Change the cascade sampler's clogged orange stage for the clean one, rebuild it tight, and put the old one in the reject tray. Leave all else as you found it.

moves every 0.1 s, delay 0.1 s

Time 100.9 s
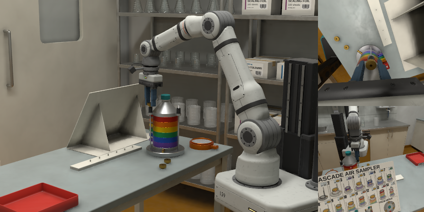C512 R492603745500600500454500589033e551518678

R500500500500560500500
R500500500500561499500
R500500500499561500500
R500500500499561500500
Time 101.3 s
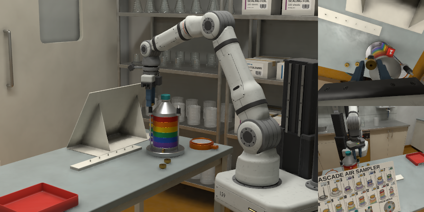C512 R492603745500600500541500591033e551517678

R500500500500560500500
R500499500500560499500
R500499500499561500500
R500500500499561500500
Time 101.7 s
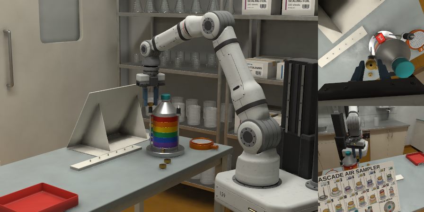C512 R492603745500600500597500526033e551518678

R500500500500560500500
R500500500500560500500
R500500499500557500483
R500500500499536500500
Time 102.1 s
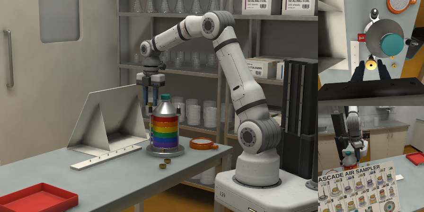C512 R492603745500600500581500442033e552517678

R500500500500513500500
R500500500500502500500
hold
hold
hold
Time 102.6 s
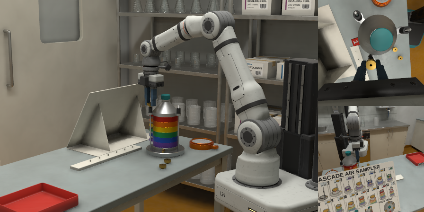C512 R492603745500600500567500426024e551518678

hold
R500500500500475500500
R500500500500451500500
R500499500500441500500
R500499500501440500500
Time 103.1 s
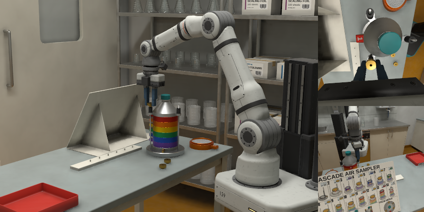C512 R492603745500600500588500453024e551518678

R500499500501439501500
R500499500500439501500
R500499500500439501500
R500499500500439501500
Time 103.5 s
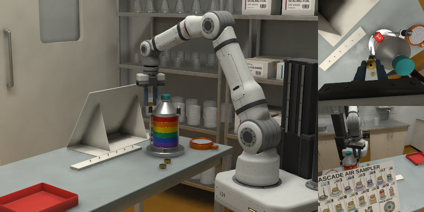C512 R492603745500600500592500539024e551518678

R500499500500439501500
R500499500500440501500
R500499500500440501500
R500498500500439501500
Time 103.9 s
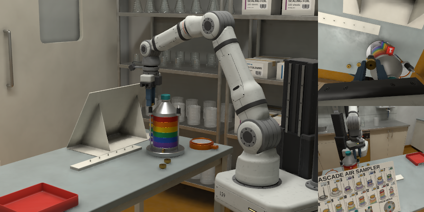C512 R493603745501600500528500596024e551518678

R500498500500439501500
R500498500500439501500
R500498500500439501500
R500498499500440501500
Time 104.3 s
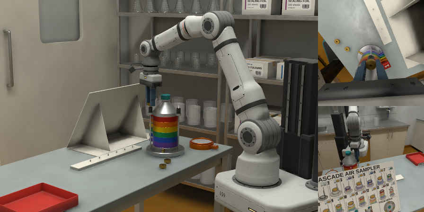C512 R492603745501600500442501582024e551518678

R500498499500440501500
R500498499500439501500
R500498499500439501500
R500499500500443501500
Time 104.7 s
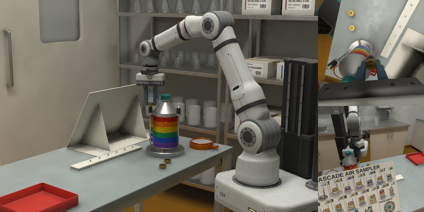C512 R492603745501600500400501506024e551518678

R500500500500464501500
R500500500500487500500
R500499499500498500500
hold
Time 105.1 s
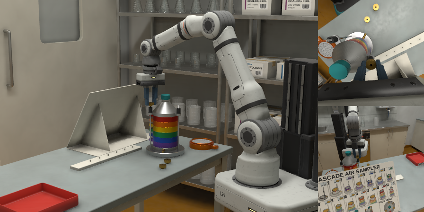C512 R492603745500600500411500454024e552517678

R500498500
R500489499
R500482495500502500500
R499492481500507500500
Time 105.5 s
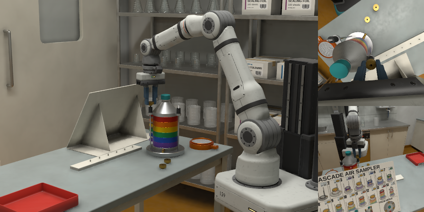C512 R492601745500600500411500454024e552517678

R498510467500512500500
R497525457500515500500
R497532452500517500500
R497536450499518500500
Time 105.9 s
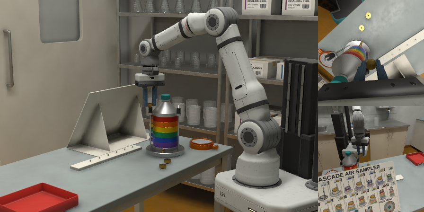C512 R492604733500600500405500468024e554514671

R497537450499518500500
R497538451499518500500
R497539452500518500500
R497541454500519500500
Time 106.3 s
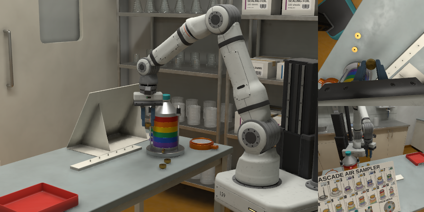C512 R490619711500600500400500494024e554512664

R497543456499518500500
R498545459499517500500
R498546466500515500500
R499542479500509500500
